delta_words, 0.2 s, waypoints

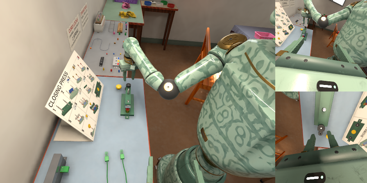R 5 577 701, 0 100 0, -92 0 -39, 40. L 139 424 160, 10 18 98, 99 -10 -9, 110. Base. Camera 738, 7 70 72, 100 -10 0

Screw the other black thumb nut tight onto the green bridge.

R left 1 up 5 away 8 ccw 10 open 7 L right 0 tipaway 0 B500500500
